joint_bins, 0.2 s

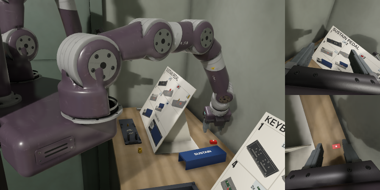R joints 10 77 1 66 54 25 79, 647 -210 74, 39 28 -88, 68 -73 6, 52. L joints 11 1 51 112 -27 -55 -159, 520 194 335, 92 -20 -35, -13 -97 21, 94. Torso joints 810. Base. Camera -217 -582 522, 71 63 -32, 67 -74 1

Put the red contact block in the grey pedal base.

129 147 121 108 116 134 139 122 128 128 128 128 128 128 128 255 128 128 128 128
